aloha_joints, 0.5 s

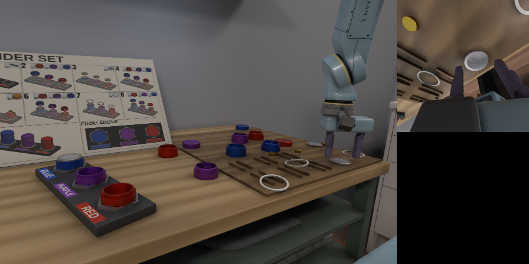R joints 17 33 -8 129 10 22 -10, 413 -158 35, 0 0 -100, -57 -82 0, 53. Torso joints 504. Base. Camera 73 430 206, 83 -51 -21, -52 -85 2
[0.303, 0.574, -0.148, 2.260, 0.171, 0.376, -0.174, 0.74, 0.504, 0.000, 0.000, 0.000]

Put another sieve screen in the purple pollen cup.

[0.320, 0.601, -0.131, 2.263, 0.188, 0.340, -0.175, 0.58, 0.504, 0.000, 0.000, 0.000]
